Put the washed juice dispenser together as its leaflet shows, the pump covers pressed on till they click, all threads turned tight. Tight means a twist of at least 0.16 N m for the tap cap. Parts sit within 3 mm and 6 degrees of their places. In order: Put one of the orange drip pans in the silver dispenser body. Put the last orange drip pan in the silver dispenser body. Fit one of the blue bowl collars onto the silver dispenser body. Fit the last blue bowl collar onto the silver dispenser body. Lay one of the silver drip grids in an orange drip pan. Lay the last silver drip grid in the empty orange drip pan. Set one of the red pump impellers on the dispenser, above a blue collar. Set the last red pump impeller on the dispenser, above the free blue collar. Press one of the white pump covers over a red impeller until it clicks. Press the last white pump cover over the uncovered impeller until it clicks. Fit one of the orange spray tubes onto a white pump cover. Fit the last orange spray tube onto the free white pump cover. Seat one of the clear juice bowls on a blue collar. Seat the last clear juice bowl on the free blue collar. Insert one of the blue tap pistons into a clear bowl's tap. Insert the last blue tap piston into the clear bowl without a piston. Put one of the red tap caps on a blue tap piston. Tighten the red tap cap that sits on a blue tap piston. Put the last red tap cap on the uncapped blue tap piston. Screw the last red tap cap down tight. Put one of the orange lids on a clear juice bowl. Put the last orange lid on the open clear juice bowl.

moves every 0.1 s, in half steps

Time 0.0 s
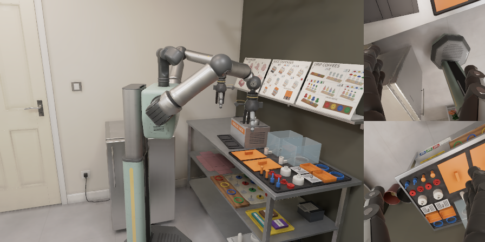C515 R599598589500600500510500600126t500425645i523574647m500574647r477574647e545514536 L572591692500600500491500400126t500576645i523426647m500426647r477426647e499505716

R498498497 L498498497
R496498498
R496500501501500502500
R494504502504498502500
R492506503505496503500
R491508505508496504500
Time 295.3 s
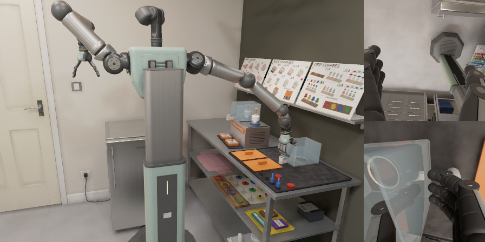C515 R680661642524597507408525471010t500485645i523513646m500513646r477513646e605544648 L347540670500600500595500530126t500576645i523426647m500426647r477426647e351453594

Rt500504500i500496500m500496500r500496500
Rt500504500i500496500m500496500r500496500
Rt500504500i500496500m500496500r500496500
Rt500499500i500496500m500496500r500496500
Ri500496500m500495500r500496500
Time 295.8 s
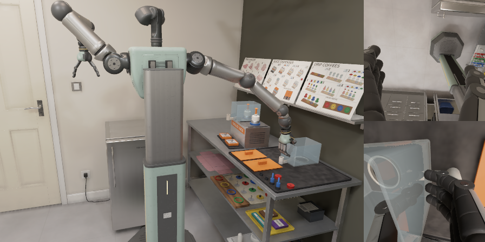C515 R680661642524597507408525471002t500489645i523509646m500509647r477508646e605543648 L347540670500600500595500530126t500576645i523426647m500426647r477426647e351453594

Rt500501500i500501500m500499500r500500499
Rt500513495i500496498m500496498r500496498
Rt500523488i500491495m500491495r500491495
Rt500529483i500486493m500486493r500486494
Rt500526484m500486493
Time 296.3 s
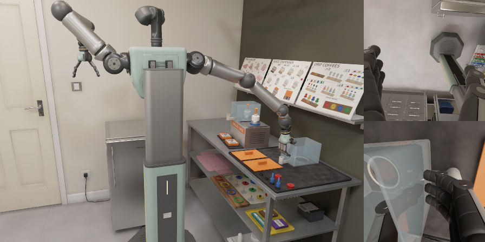C515 R680661642524597507408525471000t500491644i523507646m500507646r477507646e605544648 L347540670500600500595500530126t500576645i523426647m500426647r477426647e351453594

Rm500486493
Rr500487494
hold
hold
R499482498
R496466498
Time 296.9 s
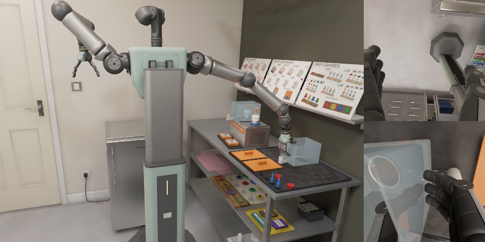C515 R680660642523597507407524471000t500491644i523507646m500507646r477506646e605542648 L347540670500600500595500530126t500576645i523426647m500426647r477426647e351453594

R489458496
R472458494
R447454501502502496500
R423450510502504496500
R415440522500504497500
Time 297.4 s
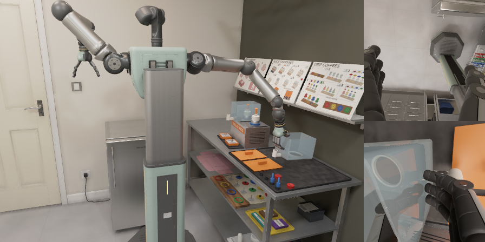C515 R669650642524597507407525473000t500491644i523507646m500507646r477506646e606524661 L347540670499600500595501530126t500576645i523426647m500426647r477426647e351453594

R422428534500504497500
R431420545502504496500
R436418551502504496500
R443416553500504497500
R447416555502504499500
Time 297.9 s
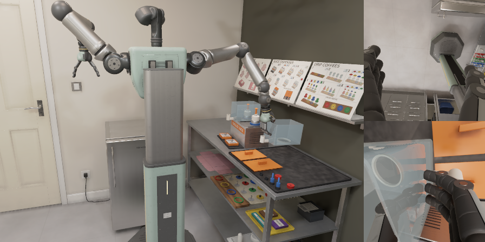C515 R649627656526596506406526477000t500491644i523507646m500507646r477506646e598498677 L347540670500600500595501530126t500576645i523426647m500426647r477426647e351453594

R448414554502506496500
R450416553502506496500
R449414555500504497500
R448414557500504497500
R449416555502504496500
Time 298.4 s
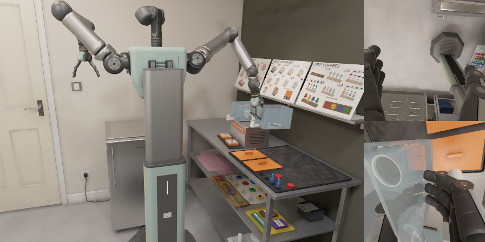C515 R635605671527596505406528481000t500491644i523507646m500507646r477506646e581474687 L347540670500600500595501530126t500576645i523426647m500426647r477426647e351453594

R453420553502504496500e419434526
R464440541
R478464527500502497500
R486478518
R490480516
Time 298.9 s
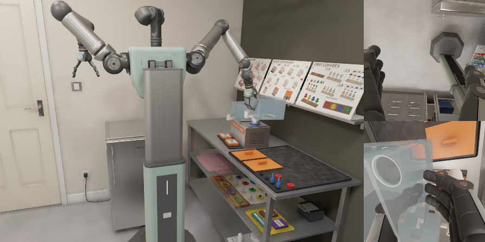C515 R628594681528596505406529483000t500491644i523507646m500507646r477507646e567462691 L346540670500600500595500530126t500576645i523426647m500426647r477426647e351453594

R488476517
R486476518e487472477
R485476520e515450419
R481472531e533444377
R476466544e532460383
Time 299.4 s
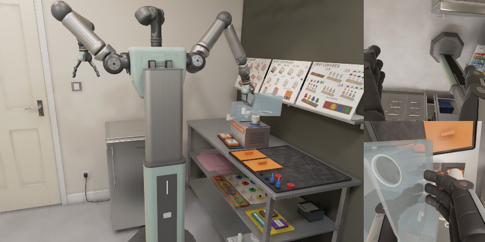C515 R624588689528596505405528484000t500491644i523507646m500507646r477506646e568452676 L346540670500600499595500530126t500576645i523426647m500426647r477426647e351453594

R475460555e521478414
R474464574e518496452
R475472597e528514478
R478484601e542532495
R486494595e551546506
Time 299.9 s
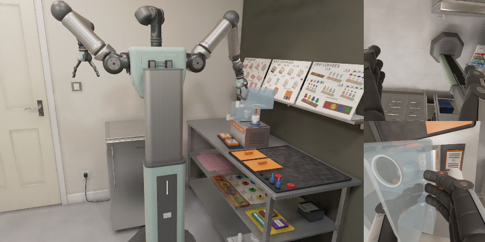C515 R617581712528596505405528484000t500491644i523507646m500507646r477506646e576453662 L346540670500600499595500530126t500576645i523426647m500426647r477426647e351453594

R494502573e547550511
R499502547e528536516
R499500521502500496500
hold
hold
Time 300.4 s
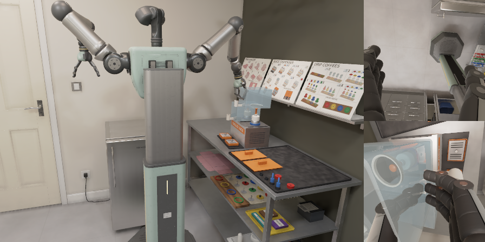C515 R617583722528596505405528484000t500491644i523507646m500507646r477507646e583461665 L347540670500600500595500530126t500576645i523426647m500426647r477426647e351453593

hold
R498494497501500494500m500485493
hold
R500500497
R499516496501500494500
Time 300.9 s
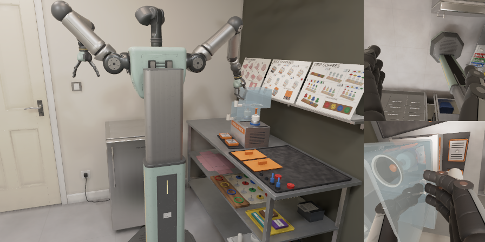C515 R617584722529595505406530484000t500491644i523507646m500507646r477507646e583461666 L347540670500600500595500530126t500576645i523426647m500426647r477426647e351453594

R498534494502500493500
R496548495502500493500
R496556495
R498558497
R499558496
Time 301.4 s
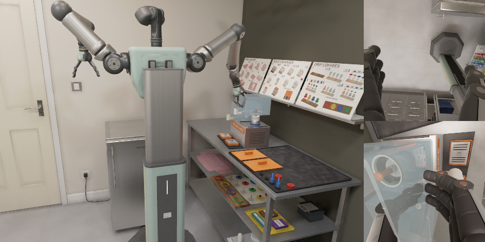C515 R617599722531595505407532484000t500491644i523507646m500507646r477507646e588470671 L347540670500600500595500530126t500576645i523426647m500426647r477426647e351453594

R498556497
R496554495
R498542497
R498526497
R498510497
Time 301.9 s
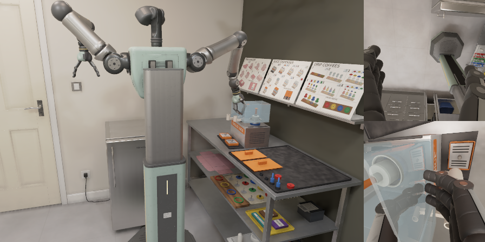C515 R617612722531595505407532484000t500491644i523507646m500507646r477507646e593481675 L347540670500600500595500530126t500576645i523426647m500426647r477426647e351453594

hold
hold
hold
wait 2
R500492497
hold
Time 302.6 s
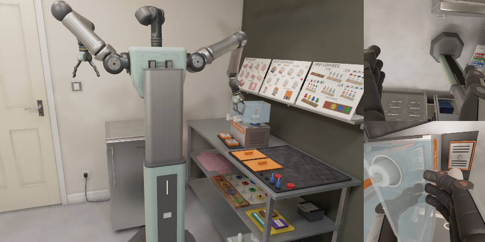C515 R617612722531595505407532484000t500491644i523507646m500507646r477507646e593481675 L347540670500600500595500530126t500576645i523426647m500426647r477426647e351453594

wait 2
R498496497
R498500497
R498504494
R498506494i500487495m500484492
R498506497
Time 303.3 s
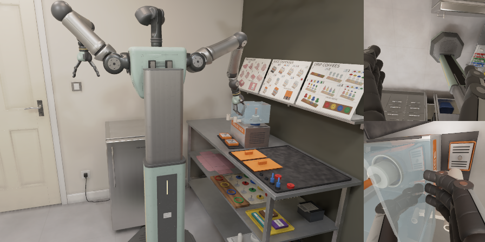C515 R617613721531595505407532484000t500491644i523507646m500507646r477507646e594483675 L347540670500600500595500530126t500576645i523426647m500426647r477426647e351453594

R498506497
R498506497
R498506497
R498506497
R499506496
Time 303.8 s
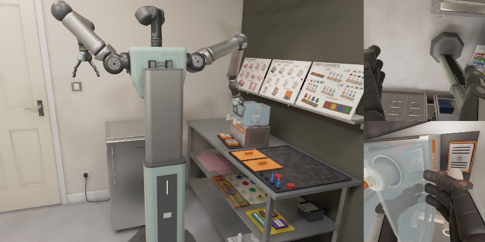C515 R617617721531595505407532484000t500491644i523507646m500507646r477507646e595486676 L347540670500600500595500530126t500576645i523426647m500426647r477426647e351453594

R499506496e499506506
R499504498e499506506
R498504497e501508504
R499506496e502510503
R499508496e502510503
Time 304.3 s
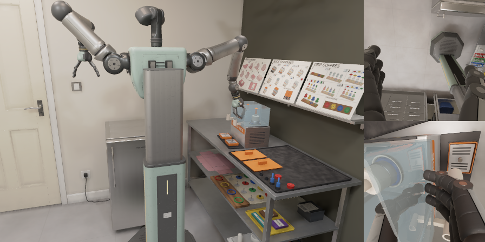C515 R617620721532595505407532484000t500491644i523507646m500507646r477507646e595488677 L347540670500600500595500530126t500576645i523426647m500426647r477426647e351453594

R498494497
hold
hold
hold
hold
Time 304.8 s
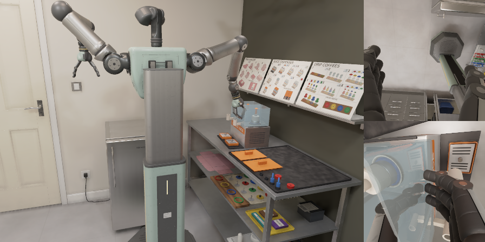C515 R617620721531595505407532484000t500491644i523507646m500507646r477507646e595487677 L347540670500600500595500530126t500576645i523426647m500426647r477426647e351453594

hold
R499498496500500500500t500522487i500489495m500487493r500489495
Rt500510495i500495498m500494497r500495498
Rt500499500i500501500m500501500r500501500
hold
Ri500501500m500501500r500501500
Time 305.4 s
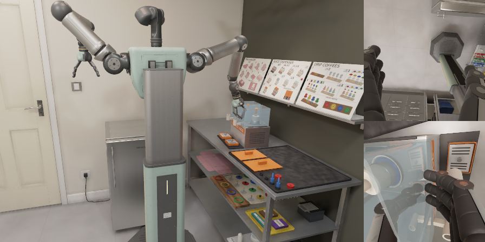C515 R617620721531595505406531484002t500488645i523508646m500508646r477508646e595487677 L346540670500600500595500530126t500576645i523426647m500426647r477426647e351453594

Rt500500499i500501500m500501500r500501500
Rt500499500i500502500m500502500r500502500
Rt500494500i500507500m500507500r500507500
Rt500489500i500512500m500510500r500512500
Rt500487499i500510500m500509500r500510500
Rt500488499
Rt500493500r500502501
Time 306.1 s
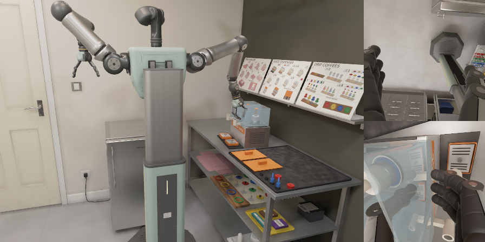C515 R617620721531595505407532484024t500477644i523519646m500518646r477519646e595488677 L346540670500600500595500530126t500576645i523426647m500426647r477426647e351453594

Rt500500501
Rt500503501
Rm500501500
Rt500503500
hold
hold
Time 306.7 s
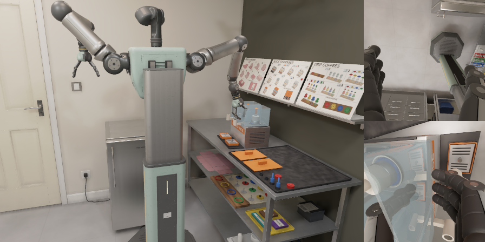C515 R617620721531595505407532484025t500477645i523520646m500520646r477520647e595488677 L346540670500600500595500530126t500576645i523426647m500426647r477426647e351453594

R499486498
R499472498
R500462497
R499458496
R498454497
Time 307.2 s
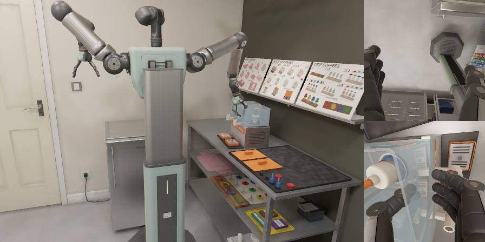C515 R617613721531595505407532484024t500478645i523520646m500520646r477520647e593482675 L346540670500600500595500530126t500576645i523426647m500426647r477426647e351453594

R500450497
R500446497
R500446497
R500452497
R499462498
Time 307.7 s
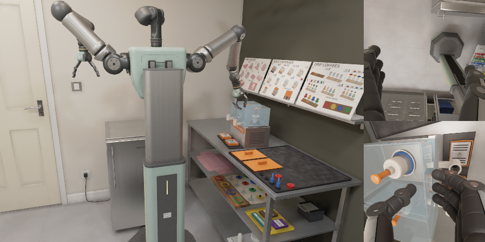C515 R617600721531595506407532484024t500478645i523520646m500520646r477520647e589471671 L346540670500600500595500530126t500576645i523426647m500426647r477426647e351453594

R499478498
hold
R500498497
hold
hold
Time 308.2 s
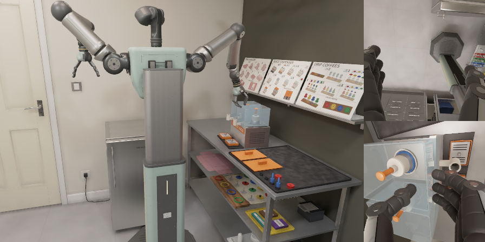C515 R617597721531595505407532484024t500478645i523520646m500520646r477520647e588469670 L346540670500600500595500530126t500576645i523426647m500426647r477426647e351453594

hold
Rt500499501i500502501m500501501r500503500
Rt500488504i500519505m500512504r500514503
Rt500469506i500547502m500531505r500540503
Rt500453501i500570488m500545501r500568491
Rt500455497i500558484m500543497r500563485
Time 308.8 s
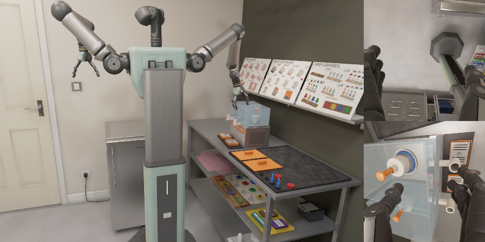C515 R617597721531595505407532484072t500456651i523560650m500545652r477554651e588469670 L346540670500600500595500530126t500576645i523426647m500426647r477426647e351453594

Rt500469495i500535485
Rt500483495i500515490m500514496r500518489
Ri500510493r500511492
Rt500497498r500509493
R497494492500496500500t500501499i500507495m500498500
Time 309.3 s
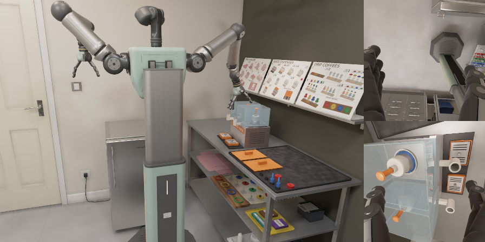C515 R617597721531595505407532484126t500425646i523599632m500574647r477600632e588469670 L346540670500600500595500530126t500576645i523426647m500426647r477426647e351453594

R491486482497492502500t500505499m500494500
R486480463492484503500t500509500m500491500
R483478437489476506500t500511499m500489499e479460473
R485482417488470507500t500510499m500489499
R491494408486466508500t500508500m500489500
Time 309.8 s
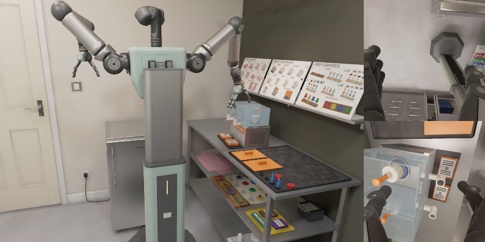C515 R614593709527596503410526465106t500437645i523603629m500561647r477602630e584461664 L346540670500600500595500530126t500576645i523426647m500426647r477426647e351453594

R499506409486466508500t500506500m500490500
R508518410486466508500t500506500m500489500
R513526413487466510500t500506500m500489500
R515530416489468512500t500507500m500488500
R517532415489468512500t500508500m500488500
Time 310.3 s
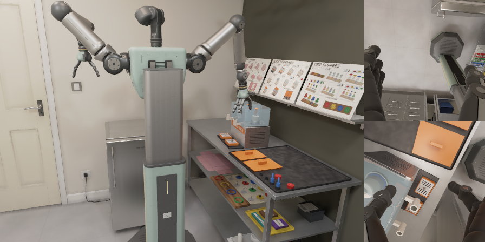C515 R616599683517599498426511433080t500445645i523603629m500544647r477602630e585459657 L346540670500600500595500530126t500576645i523426647m500426647r477426647e351453594

R517534415490466510500t500509500m500488500
R518534417490466510500t500509500m500488500
R519534418490466510500t500509500m500488500
R519536418490466510500t500509500m500488500
R518536417492466512500t500509500m500488500
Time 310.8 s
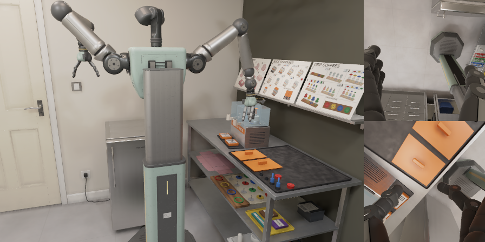C515 R621609660508599492451497413052t500457645i523603629m500527647r477602630e590465656 L346540670500600500595500530126t500576645i523426647m500426647r477426647e351453594

R518536419493466511500t500509500m500495500
R518536417493466511500t500510500m500495500
R517538415493466513500t500511500m500497500
R518538417496466514500t500512500
R518538419496466514500t500513499m500498500
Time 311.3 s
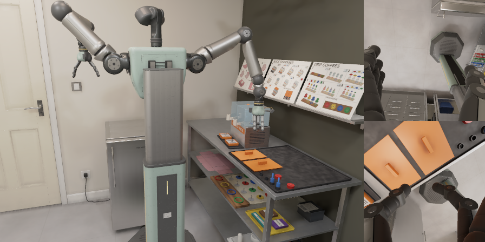C515 R626620638499599488483488402031t500471646i523603629m500520647r477601630e597476657 L346540670500600500595500530126t500576645i523426647m500426647r477426647e351453594

R517538418494466512500t500506498i500499501m500491497r500501499
R514538418496466514500t500502499i500499500m500499500
R514540418498466514500t500502500
R514542418498466514500t500503500m500498500
R512540419498466514500t500513496i500499500m500483493r500499501
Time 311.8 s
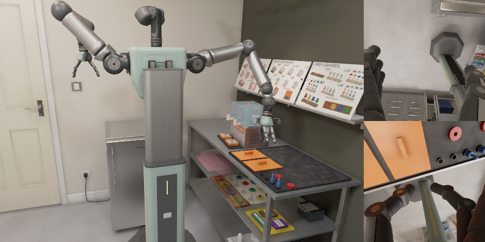C515 R630631616490598482517484403021t500477645i523598633m500516646r477601631e604495659 L346540670500600500595500530126t500576645i523426647m500426647r477426647e351453594

R512540419498466514500t500501500i500504496m500502500r500502498e516606518
R512540422498468514500t500501501e511622520
R511542417498468514500m500511504
R509544419500468516500e502622473
R509544421502468516500r500503497e499602447
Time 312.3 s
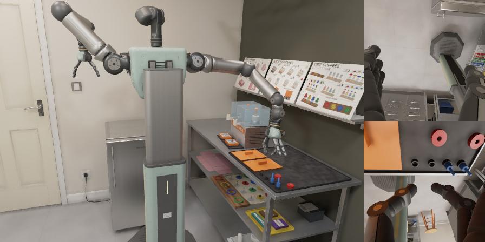C515 R633643595482596477549488414021t500479645i523598633m500518647r477600631e606527659 L347540670500600500595500530126t500576645i523426647m500426647r477426647e351453594

R508542417502468516500e497588428
R508540417502468516500
R507540425504472515500
R507532438502476512500
R504524453502482509500
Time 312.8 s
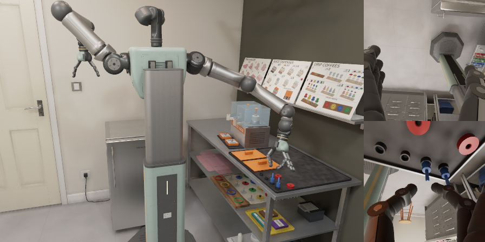C515 R635654576474593473571499430021t500479645i523598633m500519647r477601631e604548636 L347540669500600500595500530126t500576645i523426647m500426647r477426647e351453594

R503514475501488504500
R501504489
hold
hold
R500500500
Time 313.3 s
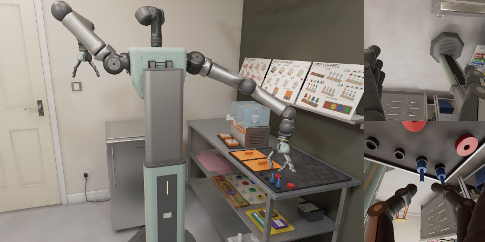C515 R636655573474592472573500432021t500479645i523598633m500519647r477601631e602550630 L346540670500600500595500530126t500576645i523426647m500426647r477426647e351453594

hold
hold
R499498498
hold
R498500501
hold
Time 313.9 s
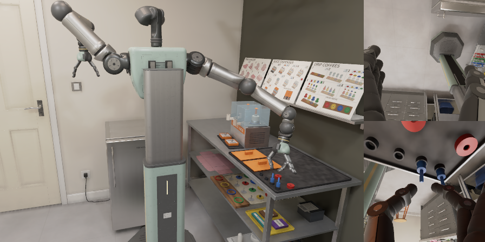C515 R636655573474593472573500432021t500479645i523598633m500519647r477601631e602551630 L346540669500600500595500530126t500576645i523426647m500426647r477426647e351453594

R498498501
hold
hold
R496510498503500500500
R492522496
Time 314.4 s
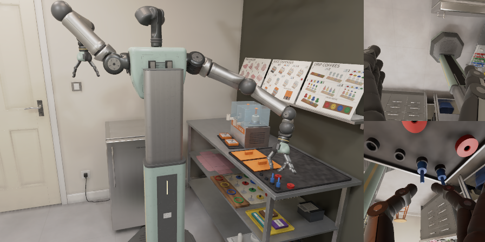C515 R636656574474593472574500432021t500479645i523598633m500519647r477601631e602551630 L347540669500600500595500530126t500576645i523426647m500426647r477426647e351453594

R488528492
R490528490
R491526492
R495518494
hold
